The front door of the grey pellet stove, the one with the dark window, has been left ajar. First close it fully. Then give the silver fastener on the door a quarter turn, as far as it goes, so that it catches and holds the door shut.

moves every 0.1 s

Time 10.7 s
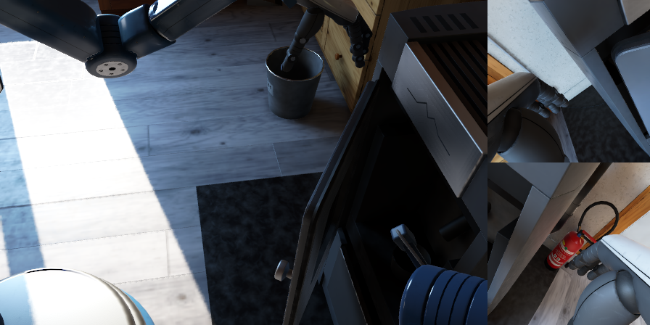C548 R579664302500600501599500516136t521485675i530648677m506649678r482650673l460647646e480608207 L547653458500600500401500484137t521515675i530352677m506351678r482350673l460353646e426653470

R499499500 L499499500
L496500498502503500500t500497501i500503501m500504500r500504500l500503501
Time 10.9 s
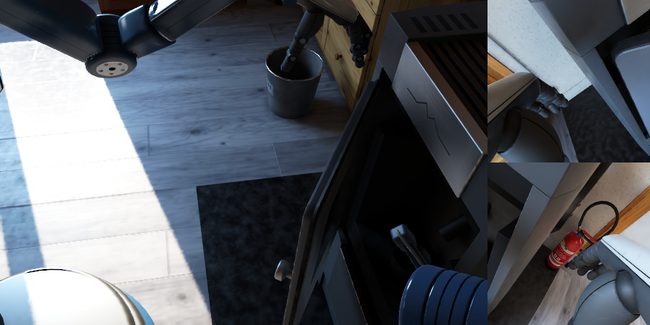C548 R579664302500600501599500516136t521485675i530648677m506649678r482650673l460647646e480608207 L547653458500600500401500485137t521515675i530352677m506351678r482350673l460353646e426653470

L491503495505507499500t500493501i500507501m500507500r500507500l500505503
L484507491510513498500t500490501i500510501m500510500r500510500l500507504
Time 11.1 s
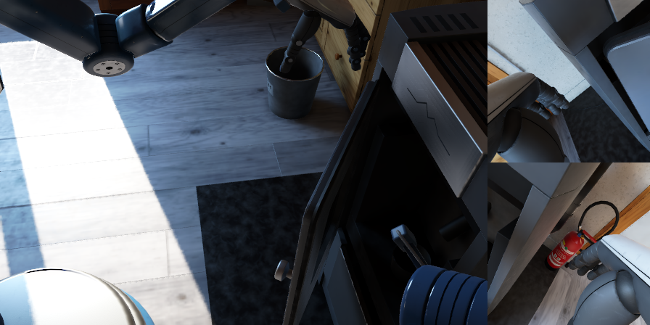C548 R579664302500600501599500516136t521485675i530648677m506649678r482650673l460647646e480608207 L545654457501600505400502491132t521510677i530358678m506356678r482356673l460356648e424653471

L478510488514518497500t500490500i500510500m500510500r500510500
L473513484518522496500t500490500i500509500m500511500r500511500l501506503
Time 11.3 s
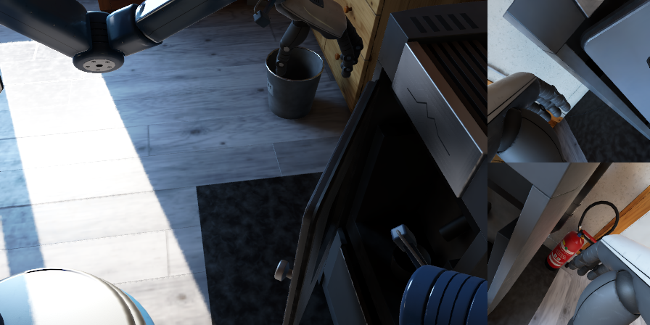C548 R579664302500600501599500516136t521485675i530648677m506649678r482650673l460647646e480608207 L541656455505599516400505505118t522503677i530364678m506363678r482363673l460361650e418654474

L469515482520524496500t500490500i500510500m500511500r500511500l501506503
L467517481521526496500t500494500i500510500m500511500r500511500l501508503
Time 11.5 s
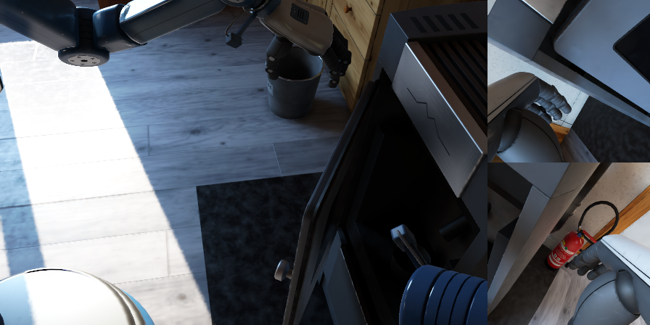C548 R579664302500600501599500516136t521485675i530648677m506649678r482650673l460647646e480608207 L535659452513595530403506524105t522497677i530371678m506371678r482370673l461365652e410653478

L468518481522526496500t500495500i500504500m500505500r500505500l500509503
L468519481522526496500t500495500i500504500m500504500r500503500l500506502
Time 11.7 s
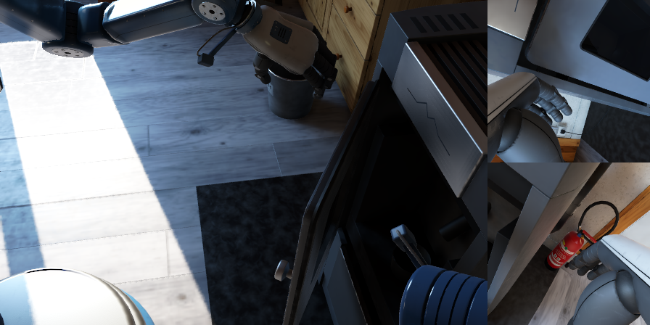C548 R579664302500600501599500516136t521485675i530648677m506649678r482650673l460647646e480608207 L529663449523588542409503542099t522495677i530374678m506374678r482374673l461371654e401651484

L468519481522526496500t500494500i500502500m500501500
L469519480522525496500t500481500i500509500m500505500
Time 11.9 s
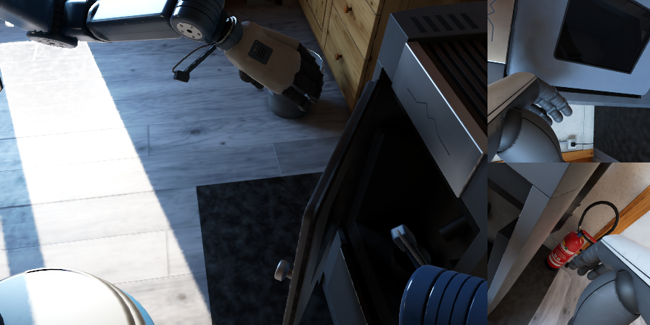C548 R579664302500600501599500516136t521485675i530648677m506649678r482650673l460647646e480608207 L523666445534579551419498558093t522490677i530376678m506376678r482375673l461373654e393648489

L470519480523525496500t500499500i500499500m500501500r500501500
L472520479524525497500i500498500
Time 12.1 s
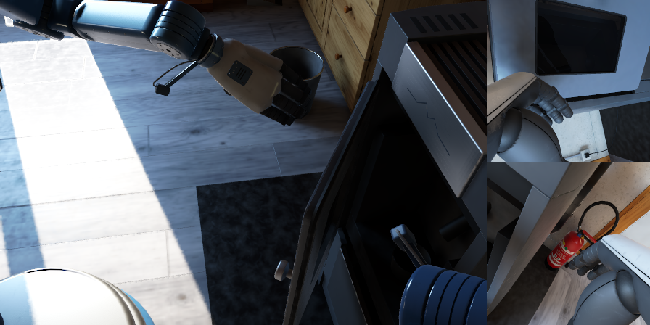C548 R579664302500600501599500516136t521485675i530648677m506649678r482650673l460647646e480608207 L518670441546568556430489571086t522485677i530378678m506377678r482375673l461373655e386645493

L473520479524524496500m500498500
L475520478524524496500
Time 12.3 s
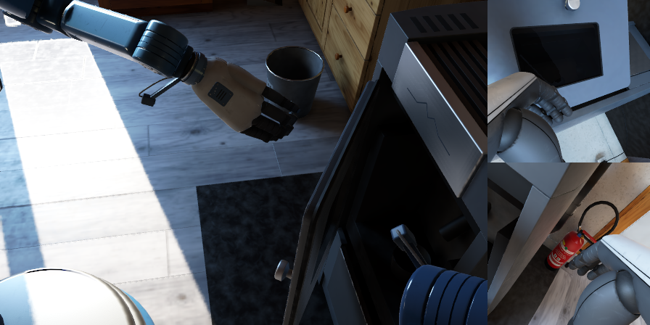C548 R579664302500600501599500516136t521485675i530648677m506649678r482650673l460647646e480608207 L513673437558556559442478579093t521490677i530376678m506376678r482375673l461373655e381642496

L476520477524524496500
L478520477525523497500
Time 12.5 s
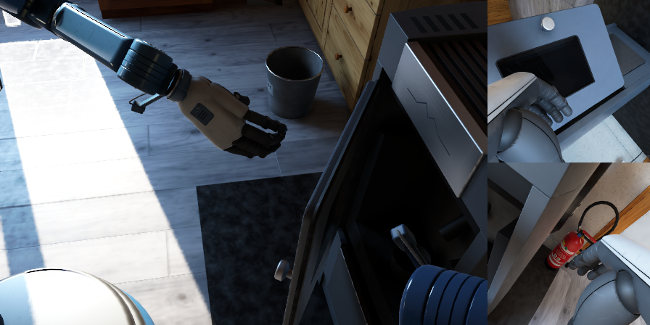C548 R579664302500600501599500516136t521485675i530648677m506649678r482650673l460647646e480608207 L509677432570544557455465582093t521490677i530376678m506376678r482375673l461373655e377639498

L480520476526522497500
L483520474526522496500
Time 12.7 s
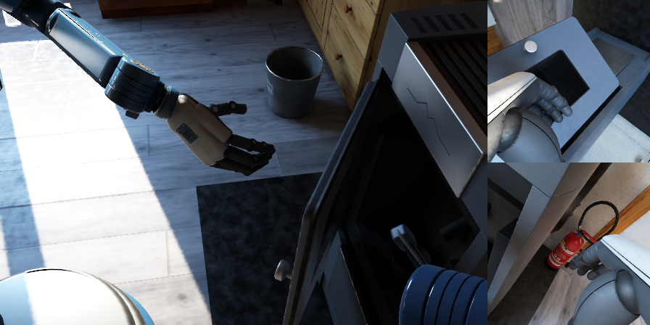C548 R579664302500600501599500516136t521485675i530648677m506649678r482650673l460647646e480608207 L506680427579531552467450580093t522490677i530376678m506376678r482375673l461373655e376639498

L485520473526522496500
L487519473526522497500
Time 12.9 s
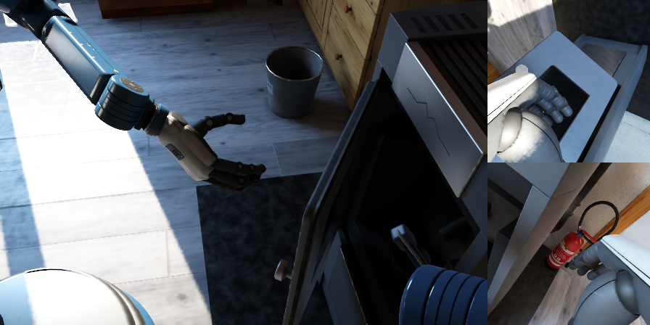C548 R579664302500600501599500516136t521485675i530648677m506649678r482650673l460647646e480608207 L503684421588518544477436573093t522490677i530376678m506376678r482375673l461373655e375639498

L490519472526522497500
L492519470526522497500
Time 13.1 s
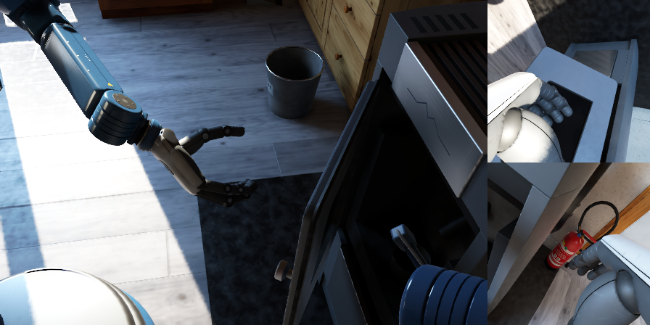C548 R579664302500600501599500516136t521485675i530648677m506649678r482650673l460647646e480608207 L502688414594509532486423563093t522490677i530376678m506376678r482375673l461373655e376640497

L495519469527521497500
L497518468527521498500
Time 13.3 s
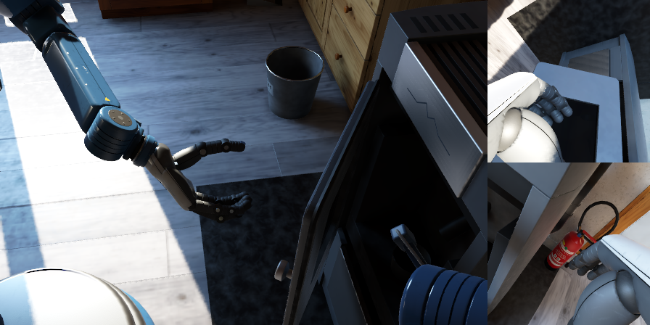C548 R579664302500600501599500516136t521485675i530648677m506649678r482650673l460647646e480608207 L501691407598501519491413548093t522490677i530376678m506376678r482375673l461373655e379642495

L499518467527521498500
L501518466526521498500
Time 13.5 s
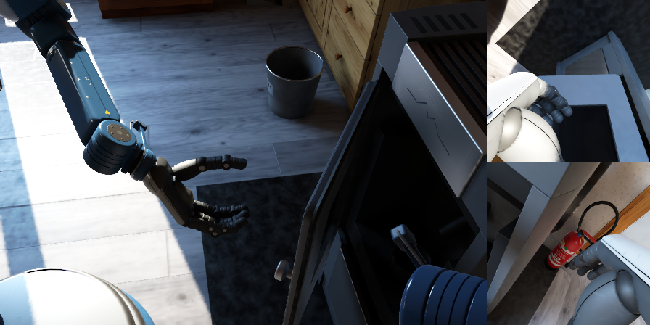C548 R579664302500600501599500516136t521485675i530648677m506649678r482650673l460647646e480608207 L501695399600496503495405530093t522490677i530376678m506376678r482375673l461373655e383644493

L502517465526521497500
L504516465526521497500
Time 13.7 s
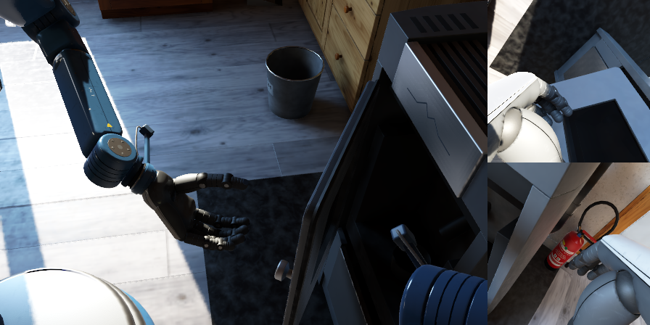C548 R579664302500600501599500516136t521485675i530648677m506649678r482650673l460647646e480608207 L502698391599494488496401512093t522490677i530376678m506376678r482375673l461373655e388646491

L505515466525520498500
L506513469522518498500
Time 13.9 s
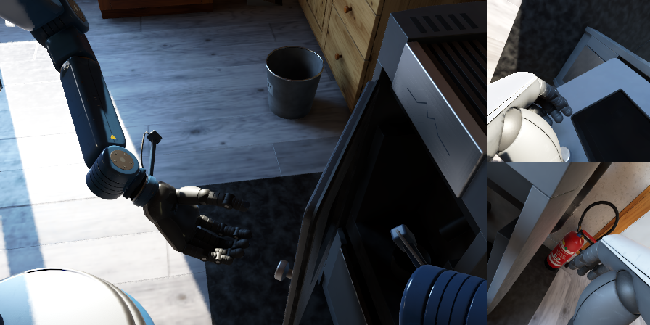C548 R579664302500600501599500516136t521485675i530648677m506649678r482650673l460647646e480608207 L503702383596495473494400495093t522490677i530376678m506376678r482375673l461373655e394648489

L505511473518516498500
L503509478514513499500
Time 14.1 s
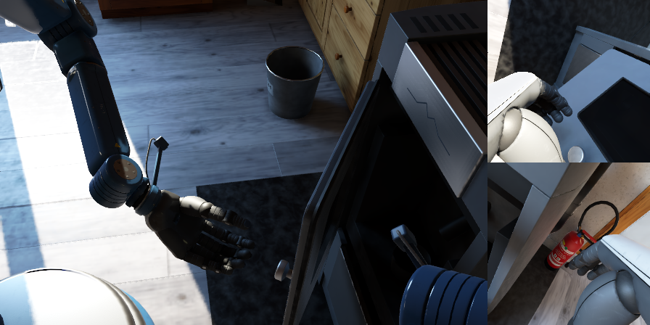C548 R579664302500600501599500516136t521485675i530648677m506649678r482650673l460647646e480608207 L504704377593497462490402483093t522490677i530376678m506376678r482375673l461373655e399649487

L502506485510509500500
L501502491506506500500
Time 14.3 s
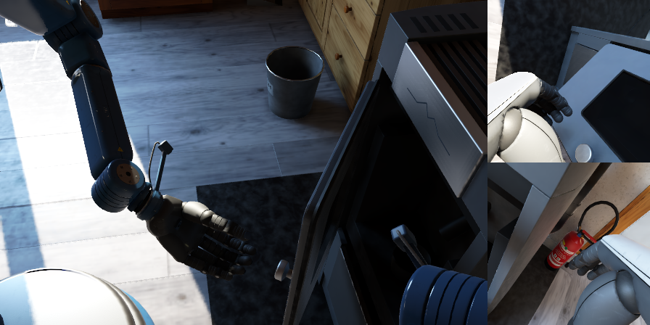C548 R579664302500600501599500516136t521485675i530648677m506649678r482650673l460647646e480608207 L504706374590500457489403478093t522490677i530376678m506376678r482375673l461373655e402650485

L500500496
hold
